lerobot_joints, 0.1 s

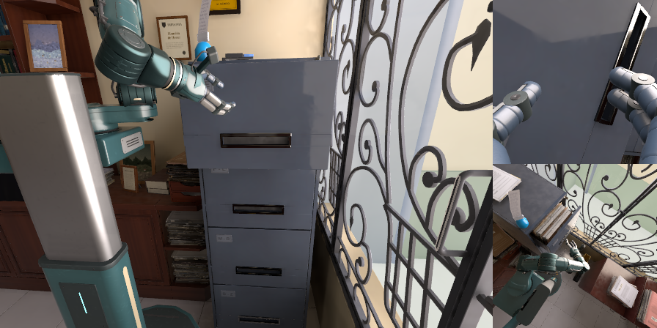R joints 74 78 34 91 59 99 7, -48 -432 1333, 78 -55 -31, -56 -39 -73, 51, tips 0 -33 122, 10 32 123, -10 32 123. Torso joints 916. Camera -601 -536 1357, 94 9 -33, 9 -100 -2
{"j1.pos": 73.8, "j2.pos": 78.0, "j3.pos": 34.3, "j4.pos": 91.5, "j5.pos": 59.4, "j6.pos": 99.4, "j7.pos": 7.4, "grip.pos": 48, "thumb_x.pos": 0.0, "thumb_y.pos": -33.4, "thumb_z.pos": 121.9, "index_x.pos": 9.7, "index_y.pos": 32.2, "index_z.pos": 122.9, "middle_x.pos": -9.7, "middle_y.pos": 32.2, "middle_z.pos": 122.9, "t1.pos": 916.2}

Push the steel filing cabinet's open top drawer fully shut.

{"j1.pos": 73.2, "j2.pos": 78.7, "j3.pos": 34.8, "j4.pos": 91.4, "j5.pos": 59.3, "j6.pos": 99.2, "j7.pos": 6.9, "grip.pos": 49, "thumb_x.pos": 0.0, "thumb_y.pos": -33.7, "thumb_z.pos": 121.9, "index_x.pos": 9.7, "index_y.pos": 32.5, "index_z.pos": 122.9, "middle_x.pos": -9.7, "middle_y.pos": 32.5, "middle_z.pos": 122.9, "t1.pos": 926.9}
